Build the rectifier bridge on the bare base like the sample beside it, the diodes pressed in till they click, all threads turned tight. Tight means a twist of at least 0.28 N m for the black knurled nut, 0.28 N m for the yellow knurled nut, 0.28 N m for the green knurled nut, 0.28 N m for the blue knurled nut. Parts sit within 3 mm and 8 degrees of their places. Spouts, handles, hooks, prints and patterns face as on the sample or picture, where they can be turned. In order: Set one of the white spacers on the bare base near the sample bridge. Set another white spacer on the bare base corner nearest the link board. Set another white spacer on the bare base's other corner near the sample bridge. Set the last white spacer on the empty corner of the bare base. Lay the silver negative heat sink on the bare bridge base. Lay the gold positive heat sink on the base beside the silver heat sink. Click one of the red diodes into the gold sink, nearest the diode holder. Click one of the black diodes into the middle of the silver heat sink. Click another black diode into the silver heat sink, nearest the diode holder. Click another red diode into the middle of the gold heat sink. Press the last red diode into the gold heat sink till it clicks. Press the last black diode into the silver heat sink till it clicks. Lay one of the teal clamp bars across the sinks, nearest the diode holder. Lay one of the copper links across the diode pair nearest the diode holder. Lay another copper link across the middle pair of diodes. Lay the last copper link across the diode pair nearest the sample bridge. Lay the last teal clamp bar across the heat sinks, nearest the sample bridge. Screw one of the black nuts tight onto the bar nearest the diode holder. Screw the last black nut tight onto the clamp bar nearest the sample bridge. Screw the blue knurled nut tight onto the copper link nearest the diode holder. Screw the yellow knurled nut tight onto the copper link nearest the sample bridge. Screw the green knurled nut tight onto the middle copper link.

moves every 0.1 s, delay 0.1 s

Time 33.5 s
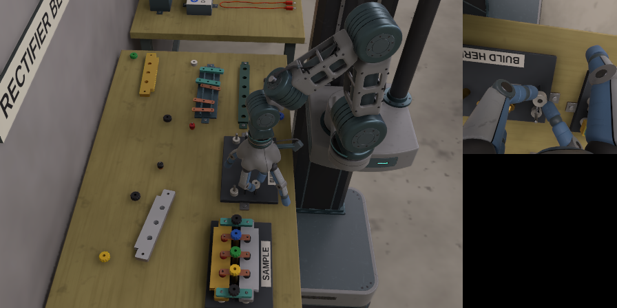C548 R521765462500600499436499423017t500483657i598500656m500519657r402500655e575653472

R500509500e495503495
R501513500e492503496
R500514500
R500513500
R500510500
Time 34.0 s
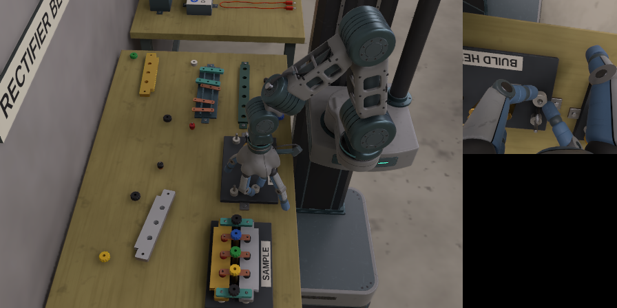C548 R521771462500600499436499423017t500483657i598500656m500519657r402500655e571654470

R500506500
R500503500
hold
hold
hold
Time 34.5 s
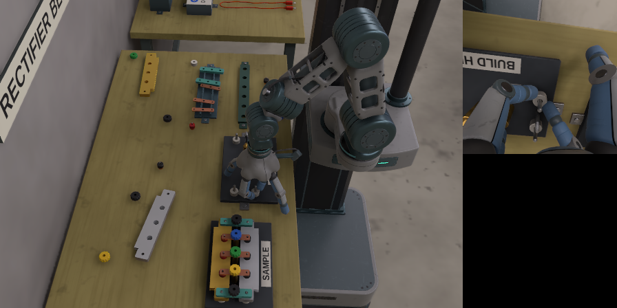C548 R521773462500600499436499423017t500483657i598500656m500519657r402500655e569655470

R500499500t500504498m500493497
R500498500t500500501m500501500
R500494500t500498500m500502500
R500490500t500496500m500504500
R500484500t500488500i508500496m500510500r493500496
R499478501t500485500i515500491m500513500r484500491
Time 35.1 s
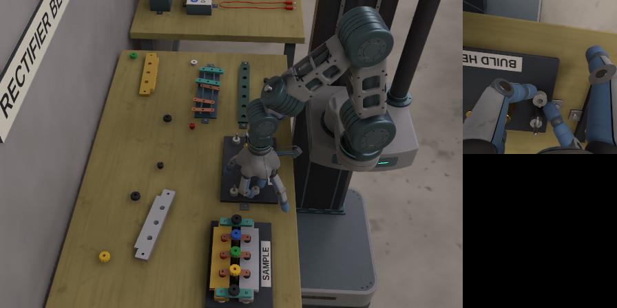C548 R521769462500600499436499423028t500477657i599500655m500524657r401500655e573654471

R497474507500501500500t500489500i517500490r482500489
R495474515500503499500i514500490
R491480527500505499500i512500490r489500492
R486487538501507500500i508500493r492500493
R484494545501509500500i506500495r494500495
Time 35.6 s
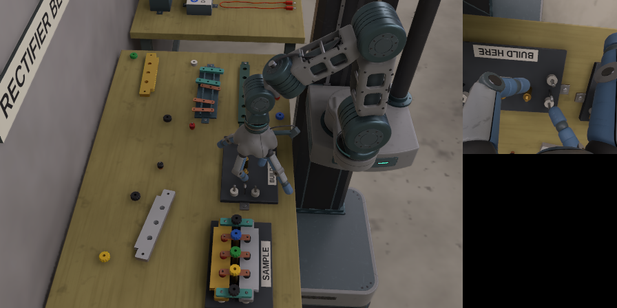C548 R517757473500600499431499428049t500466657i621500641m500534657r380500641e578652473

R484498549500509499500
R483499551500509499500r498500498
R482500550501509500500
R483500550501509500500
R483500550501509500500
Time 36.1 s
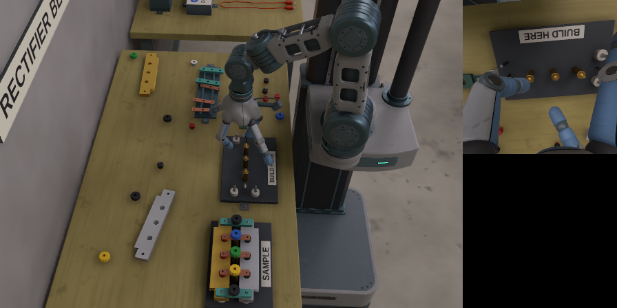C548 R508756500501600499420500440049t500466657i624500638m500534657r376500638e565653479

R483500551501509500500
R483500550500509500500
R483500550500509501500
R483500550501509501500
R483500550501509500500
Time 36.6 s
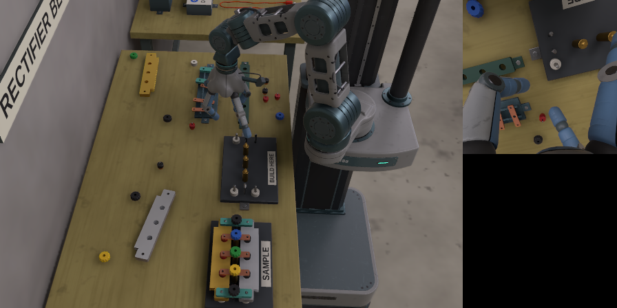C548 R499756527500600499411500455049t500466657i624500638m500534657r376500638e549655491

R483500550501509500500
R483500550501508500500
R483500550501508501500
R483500549500509501500
R483500550500509500500
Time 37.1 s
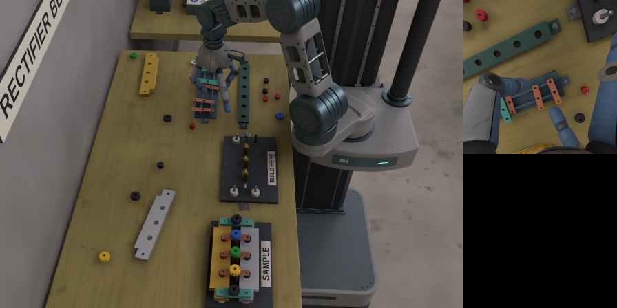C548 R489756555501600499405500470049t500466657i624500638m500534657r376500638e535660509

R483500550501509500500
R483500550501509501500
R484500550501509501500
R484502550500509500500
R483506550500509500500
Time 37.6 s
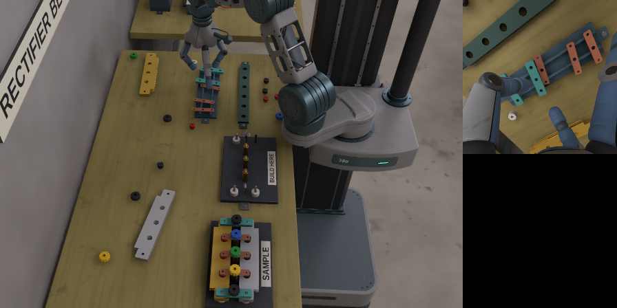C548 R480757582501600500401501487049t500466657i624500638m500534657r376500638e523668530

R483511550501509501500
R484518547501508501500
R486524542501508501500
R489524531501506501500
R493520519501504501500
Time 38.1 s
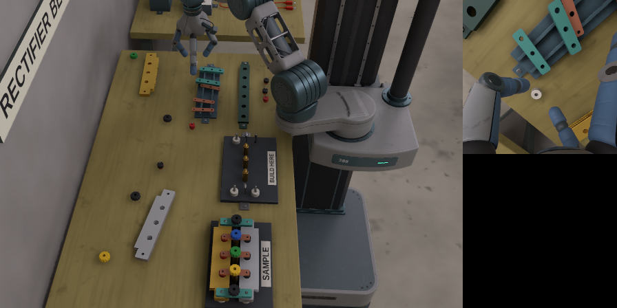C548 R472767605501600500400501502049t500466657i624500638m500534657r376500638e514681550

R496514508
R499510502
hold
hold
R500500500
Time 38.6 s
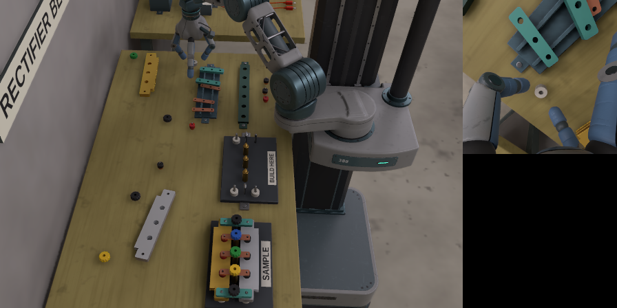C548 R471771607501600500400501503049t500466657i624500638m500534657r376500638e513684553

hold
R500501500t500504500m500496500
R500507498
R501514497499500501500t500504500
R501514498t500504500m500496500
R501509500t500504500m500496500
Rt500504500m500496500
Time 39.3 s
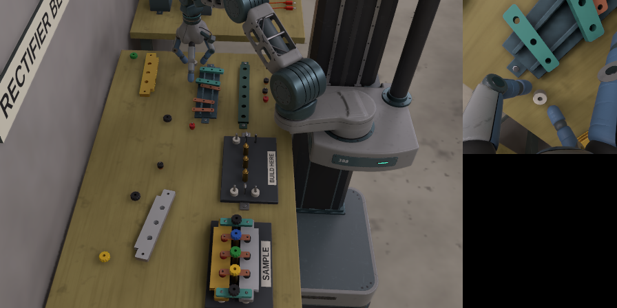C548 R472776607500600499400500503039t500472657i624500638m500529657r376500638e513685554

R499501499t500504500m500496500
Rt500504500m500496500
Rt500504500m500496500
Rt500504500m500496500
Rt500504500m500496500
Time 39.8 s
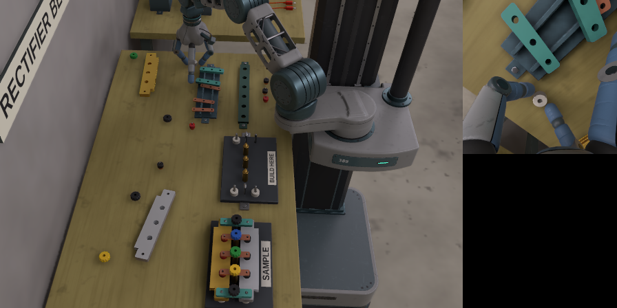C548 R471776607500600500400500503027t500477657i624500638m500523657r376500638e513685553

Rt500504500m500496500
Rt500504500m500496500
Rt500504500m500496500
R500500500t500501499m500498499
R500497500t500505497i498500502m500492496r502500502
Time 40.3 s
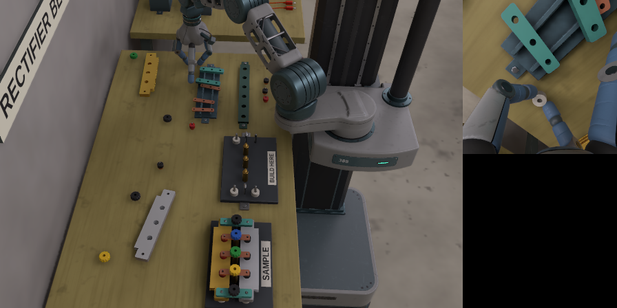C548 R471776607500600500400500503019t500482658i624500638m500520658r376500638e513685553

R500492499t500508495i494500505m500486492r505500504
R503483494500502500500t500509496i493500506m500486493r507500506
R508477486500504500500i493500506m500486493r507500505
R514473474500508500500i493500505r507500505e513480473
R519472464500511500500i493500505r507500505
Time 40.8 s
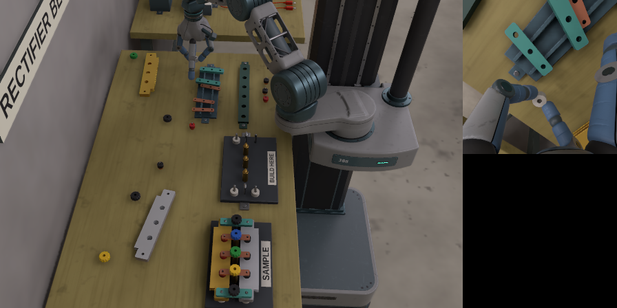C548 R475767601499600500400499510017t500482657i615500646m500518656r384500644e516679546

R523477457500512499500i493500505r507500505
R525484454500512499500i493500505r506500504
R525492453500513499500i493500505r507500504
R525496452499513499500i496500502r506500504
R526498452499513499500i500500499r505500503
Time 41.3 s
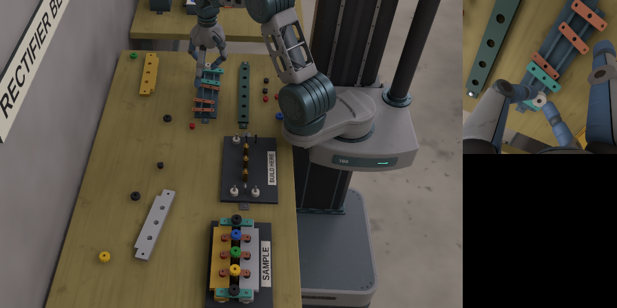C548 R487759576500600500405499532017t500482657i606500652m500518656r394500651e529666524

R526499453499513500500i503500498r505500503
R525500452499512500500i502500499r506500503
R525500452499512499500i497500502r505500503
R525500453500513499500i498500501r505500503
R525500453500513499500i501500500
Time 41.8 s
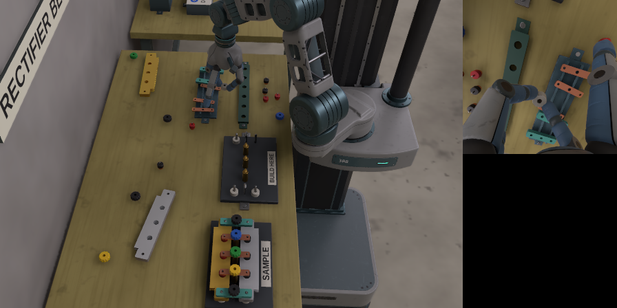C548 R501759550499600500416499554017t500482657i605500652m500518656r401500655e543658503

R525500453499512499500i500500499
R525500453499512500500
R525501453499512500500
R525501453500512499500i494500503
R523503456500512499500i492500504
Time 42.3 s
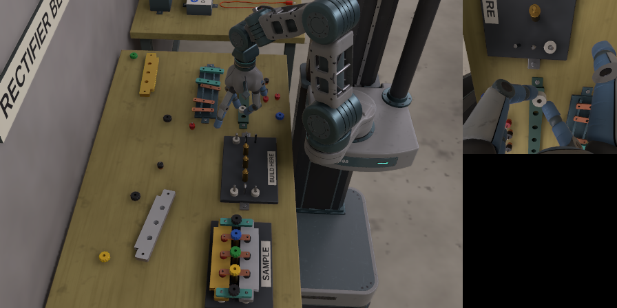C548 R515760525499600501431499572017t500482657i604500652m500518656r403500656e560653485

R521506461499512499500
R516507471499509500500
R510507481499506500500
R504504491
hold
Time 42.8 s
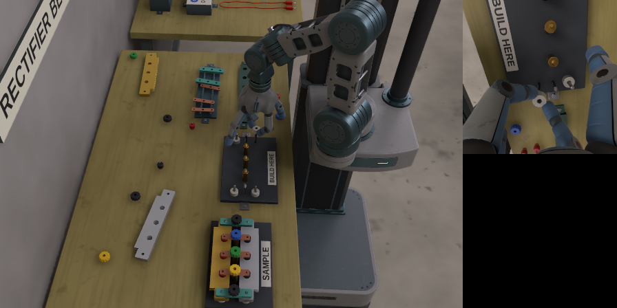C548 R523763511500600500442500582017t500482657i598500656m500518656r403500656e569653478

R499500500
hold
hold
R500502499
R499504499
R499504499
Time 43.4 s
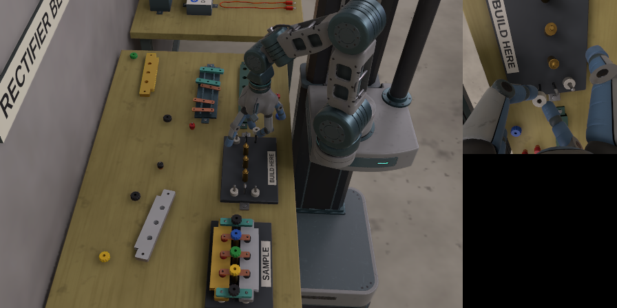C548 R522763511500600500442500581017t500482657i598500656m500518656r403500656e568653479

R500503500
R500504500e501502504
R500506500
R501509499
R499512500
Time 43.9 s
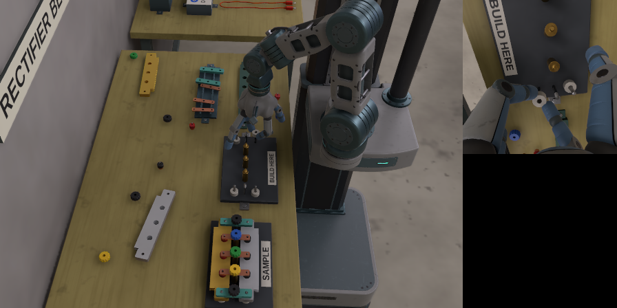C548 R522766510500600500442500581017t500482657i598500656m500518656r403500656e567654481

R500514500
R501513500
R500510500
R499506500
R500503500
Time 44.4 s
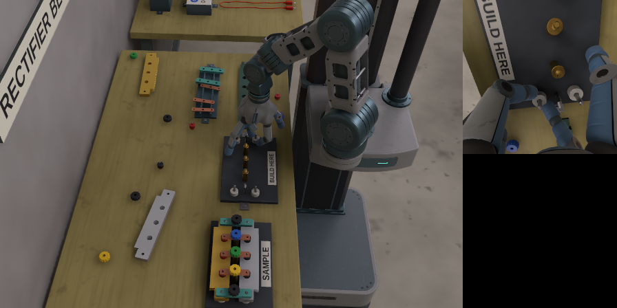C548 R522773510500600500442500581017t500482657i598500656m500518656r403500656e563654483

hold
hold
hold
R500499500t500504498m500493497
R500498500t500499500m500499500
R500495500t500498500m500502500
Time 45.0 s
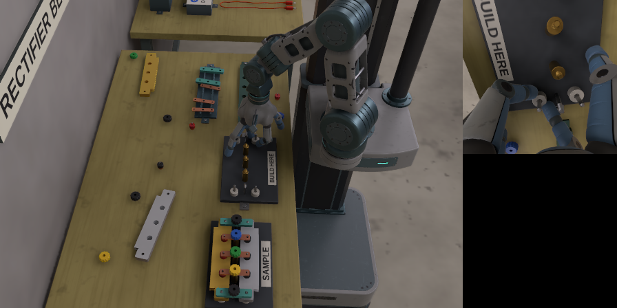C548 R522773510500600500442500581018t500482657i598500656m500519657r403500656e563654483

R500491500t500496500m500504500
R500485500t500494500i508500496m500506500r492500496
R500479500i515500492m500506500r485500492
R500476500i515500491m500504500r483500490
R500476500i514500490r486500490
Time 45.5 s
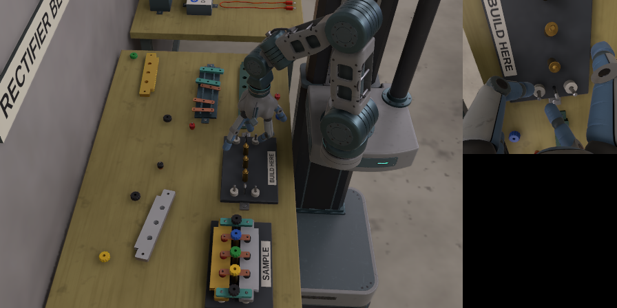C548 R522764510499600500442500581032t500475657i610500649m500526657r391500650e569653479

R500482500500500499500i513500490r490500492
R500489500t500499500i510500492r490500492
R500495500i507500495
Rr495500496
hold
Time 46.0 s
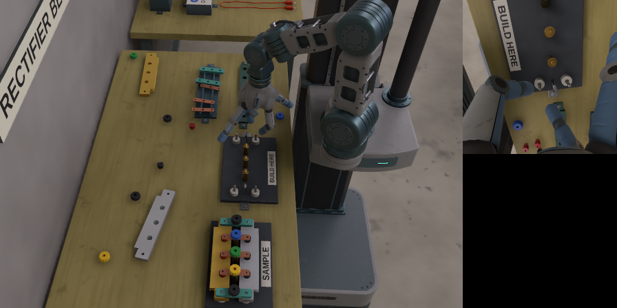C548 R522758510500600500442500581033t500474657i624500638m500526657r377500639e572653477

hold
Rt500497502i499500501m500503502r501500501
Rt500481506i492500507m500519506r508500507
Rt500459506i481500514m500543506r519500514
Rt500445500i474500516m500558500r526500516
Rt500453495i477500513m500550495r523500513
Rt500473494
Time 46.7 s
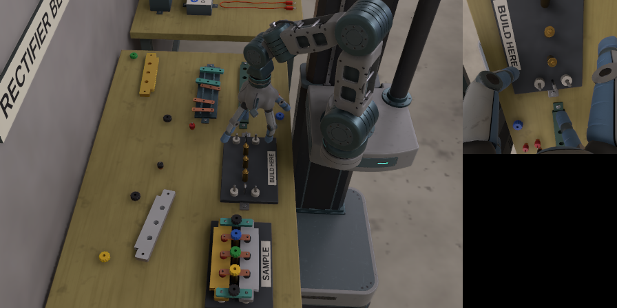C548 R522758510500600500442500581129t500424663i603500653m500573663r397500653e572653477

Rt500489496
hold
Rr501500500
Rt500498498i502500498m500502498r498500498
Rt500501500i493500503m500493503r498500499
Rt500503501i493500503m500493503r500500499
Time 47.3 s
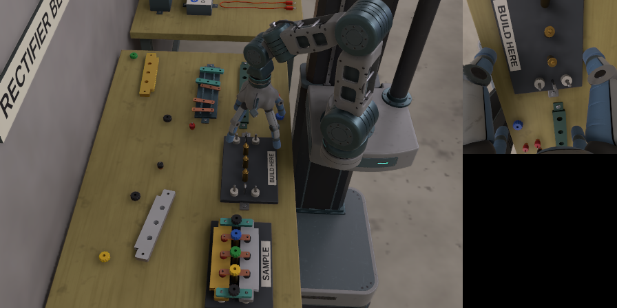C548 R522758510500600500442500581160t500406657i594500657m500593658r405500657e572653477

Rt500505502m500493503r502500501
Ri493500502m500493502
Rt500502500i493500502m500493502r503500501
Rt500502500i493500502m500493502r501500500
Rt500502500i493500502m500493502r501500500
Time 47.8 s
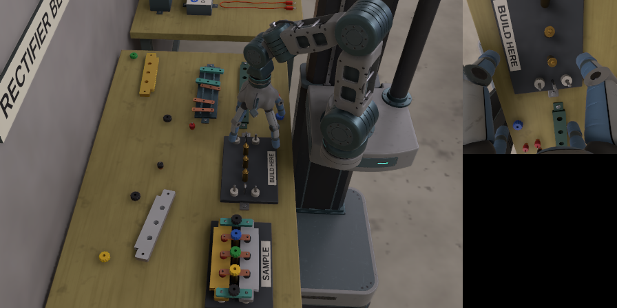C548 R522758510500600500442500581152t500411658i582500662m500582662r408500658e572653477

Rt500503500i493500502m500493502r501500500
Rt500504500i493500501m500493501r502500500
Rt500504500i493500501m500493501
Rt500505500i493500501m500493501r502500500
Rt500505501i493500501m500493501r503500501
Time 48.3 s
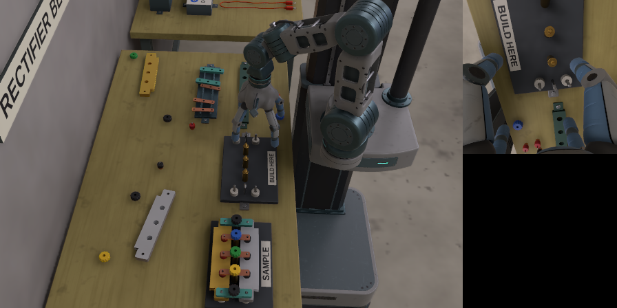C548 R522758510500600500442500581135t500417658i572500664m500572664r410500658e572653477

R497500497500497500500t500506501i493500501m500493501r504500501
R493500493500491500500t500505500i493500501m500493501
R487500485500480500500t500504500i493500501m500493501
R479501477500469500500t500504500i493500501m500493501r503500501
R472501470500461501500t500504499i493500500m500494500
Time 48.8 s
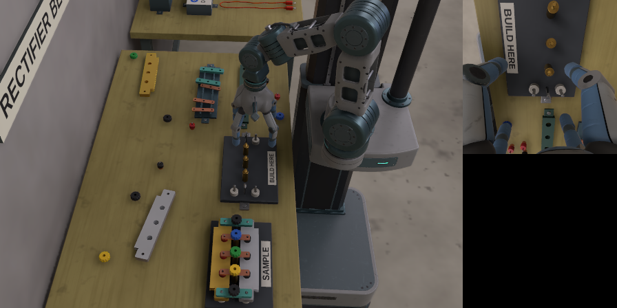C548 R517758504500600500421500562118t500425659i562500665m500562665r414500659e570653478

R469501466500458501500t500504500i494500500r502500500
R468501465500458500500t500504500i495500500m500497500
R468502464500459500500t500505500i495500500m500497500r501500500
R468502464500458501500t500504499m500497500r502500500
R468501464499458501500t500503499
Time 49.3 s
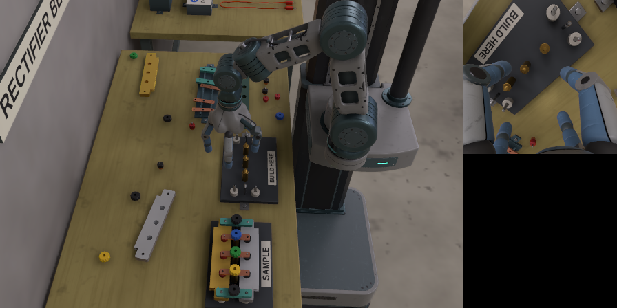C548 R499759485500600501401500487105t500432659i555500665m500556665r417500659e560655476

R467501465499458501500t500504499i498500500m500498500r502500500
R467502465500458501500r502500500e476512490
R468501465500458500500i498500499m500498499r502500500
R468501464499458501500r502500500
R466503466499459501500i498500499m500498499r502500500
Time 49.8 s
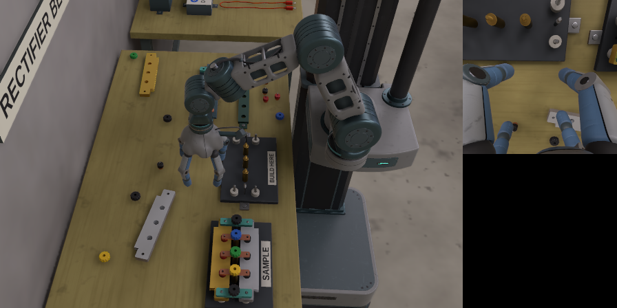C548 R482760466500600500440500420099t500436658i552500664m500553665r420500659e546661471

R467504465500459501500i497500499m500497499r503500500
R468508464500458501500m500497499
R468514465500458500500i497500499m500497499r503500500
R468519467499459500500i497500499m500496499
R471520468499459501500i497500499m500496499r502500500
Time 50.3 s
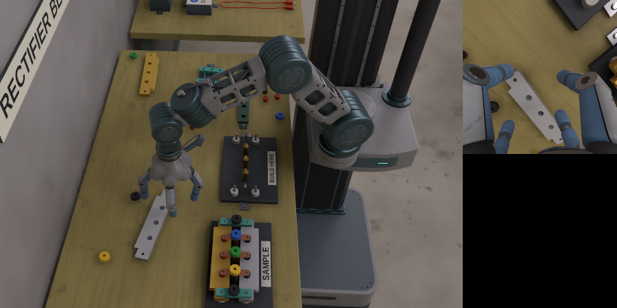C548 R464766447501600500514500401094t500436658i548500663m500549663r424500659e527672464

R476517474499465501500i497500499m500496499r502500500
R483512482499476501500i497500499m500497499r502500500
R490507491499486501500i497500499m500497499r502500500
R497502496i497500499m500497499r502500500
Ri497500499m500497499r502500500
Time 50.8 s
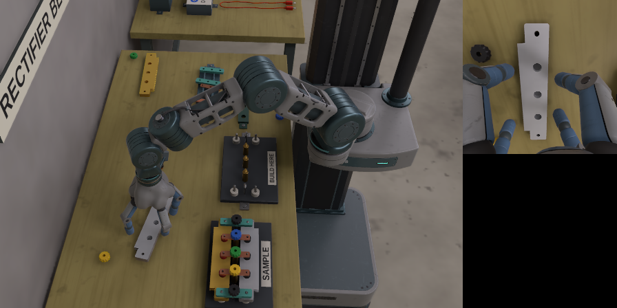C548 R456771438501600500552499415089t500436658i544500662m500544662r426500659e519679460

Ri497500499m500497499r502500500
R500500501i497500499m500497499r502500500
R500504500m500497499r502500500
R501511499501501501500i498500499m500497499r502500500
R501513499i498500499r502500500
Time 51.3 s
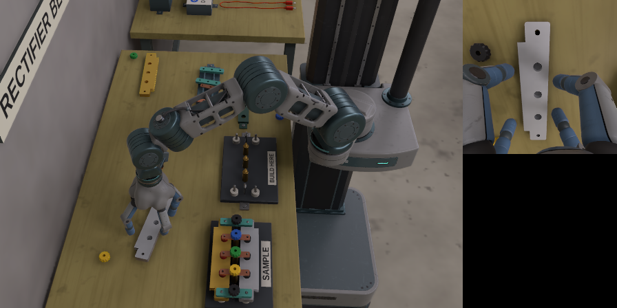C548 R456773438500600500551500414085t500436658i540500660m500540660r429500659e519679460

R501510500i498500499m500498499r502500500
R500505501i498500499m500498499
R500502500i498500499m500498499r502500500
Ri498500499
Ri497500499
hold
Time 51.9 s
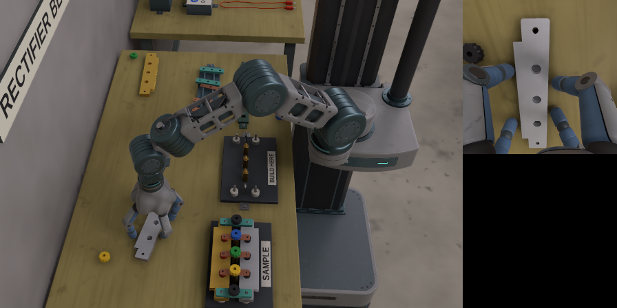C548 R456776438500600500551500414083t500436658i536500658m500538659r431500659e518680459

R500501501t500505500i492500499m500491499r501500499
R500502501
R499503501t500505500i493500500m500491499r501500499
Rt500505500i494500500m500492499r503500499
Rt500499500i499500500m500493499r504500500
Rt500499500m500498500r504500500
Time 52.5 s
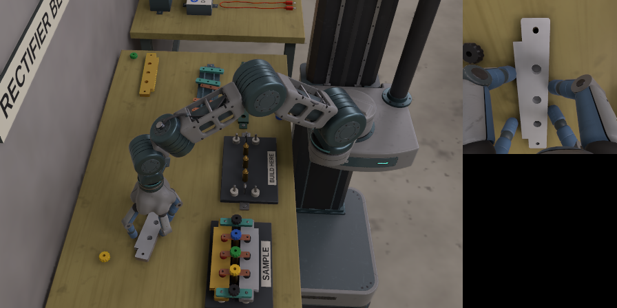C548 R456776438500600500551500414069t500441658i529500658m500529658r434500658e518680459

R500502501500500500500r505500500
hold
Rr505500500
Rr505500500
Rt500505500i493500497m500492497r507500500
Rt500515498i478500490m500478490r522500497
Rt500525495i466500481m500466481r537500492
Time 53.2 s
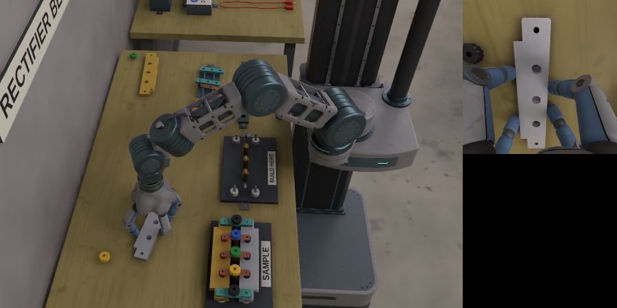C548 R456776438500600500551500414066t500441658i528500657m500527658r440500658e518680460

Rt500527494i465500479m500464478r541500489
Rt500525495
R499500500r539500490
R499497500
R500493500
R503486502500504500500
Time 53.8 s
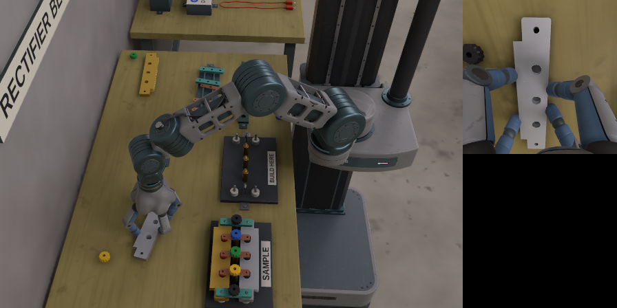C548 R456776438500600500551500414062t500444657i525500656m500525657r442500657e518680460

R507479505500510500500
R514472511500520500500
R523467517500533500500
R531466523500541500500e537476509
R534467526501544500500
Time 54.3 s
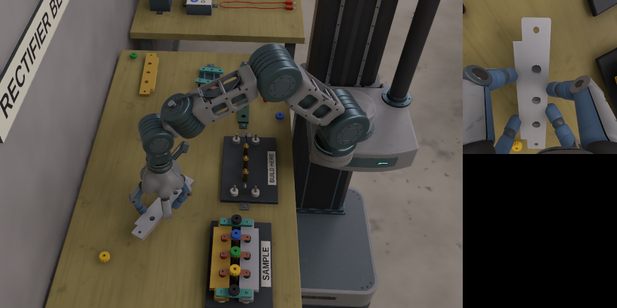C548 R466761445499600499507499400062t500444657i525500656m500525657r442500657e531670464

R536473526501545499500
R536480527500545499500
R535488528500545499500
R536494527500545499500
R536497527500545499500
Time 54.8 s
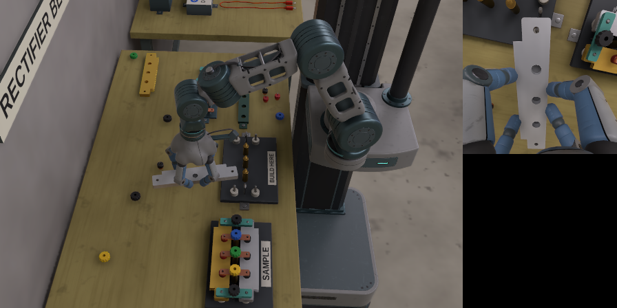C548 R485752460500600499430500429062t500444657i525500656m500525657r442500657e551659469

R535498527501544500500
R535499527501544499500
R536499526500545499500
R536500527500545499500
R535502527500545499500
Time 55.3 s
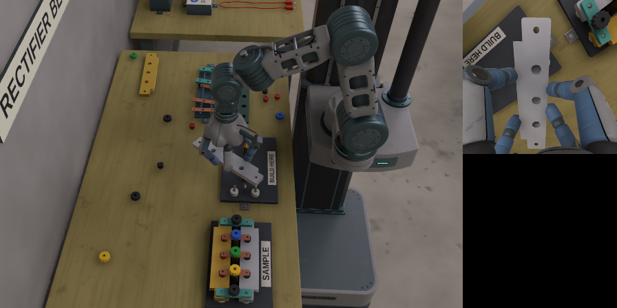C548 R504752474500600500400500506062t500444657i525500656m500525657r442500657e569654473

R534506526500544499500
R532511524501543499500m500466480
R526515520501537499500
R518517514501526500500
R510515508500515500500
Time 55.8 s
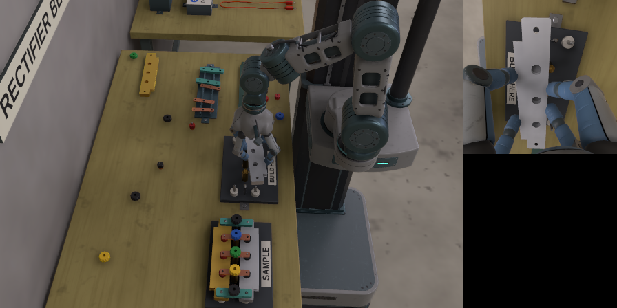C548 R519759486500600500428500570062t500444657i525500656m500525657r442500657e578653474

R504511503
R501506500
hold
R500499500
hold
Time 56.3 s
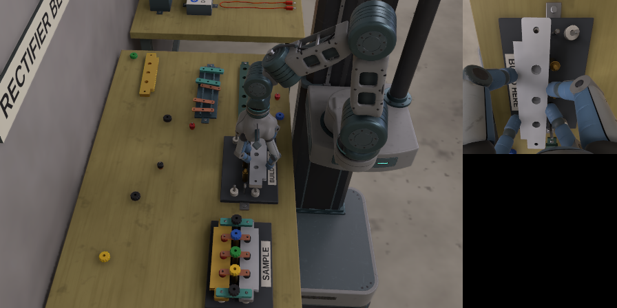C548 R520763487500600500432500573062t500444657i525500656m500525657r442500657e576653475

Ri467501481
R500501500
R500503500500499500500
R500504500
R500504500500499500500
R500503500
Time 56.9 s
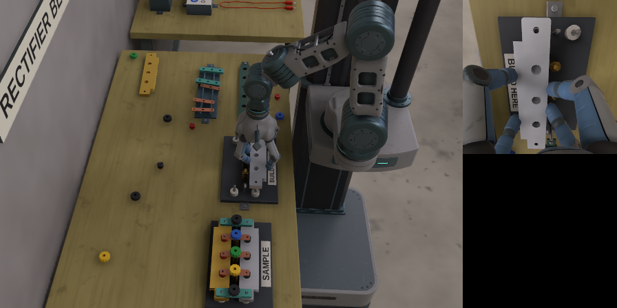C548 R520764487500600500431500572062t500444657i525500657m500525657r442500657e575653475

R500503500
R500506500
R500510500
R500510500
R500507500
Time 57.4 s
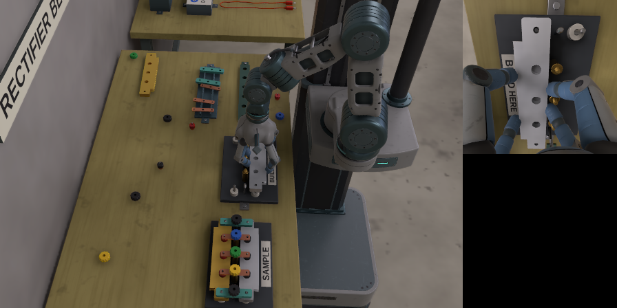C548 R520768487500600500431500572062t500444657i525500657m500525657r442500657e572654476

R500504500
hold
hold
Rt500498500i489500494m500488493r509500499
Rt500486500i506500499m500506499r486500500
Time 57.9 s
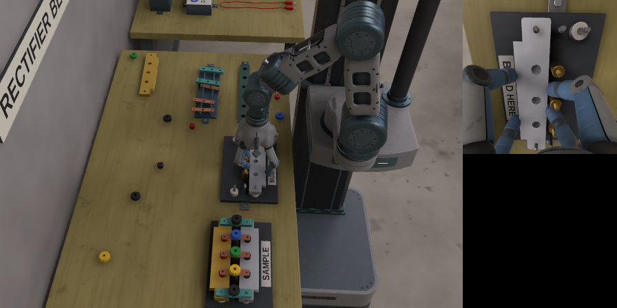C548 R520770487500600500431500572063t500443657i525500657m500525657r442500657e571654476

Rt500482499r485500499
Rt500482499i506500499m500506499r485500499
R500500501t500500499i508500500m500508500r495500499
R500501500t500509501i505500501m500506501r504500500
Ri503500502r508500501
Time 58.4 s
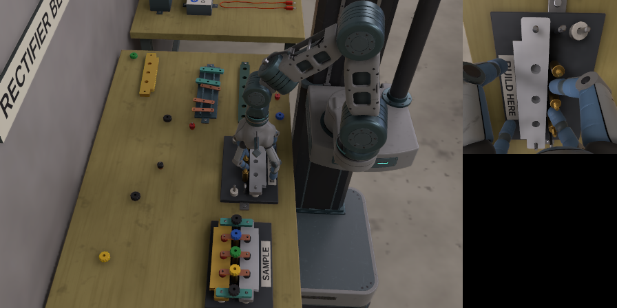C548 R520770487500600500431500572085t500430656i534500656m500534656r429500657e571654476

Rt500505501i500500502m500501502
Rm500500501
Rt500501500r502500500
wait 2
R500495500
R500490500
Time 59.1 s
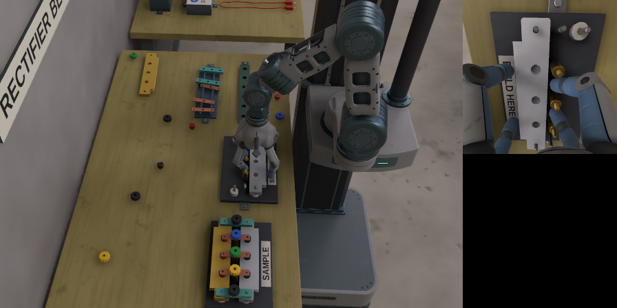C548 R520770487500600500431500572081t500436657i535500658m500535657r435500657e571654476

R500484500
R499479501
R496475505
R491475511
R483482520
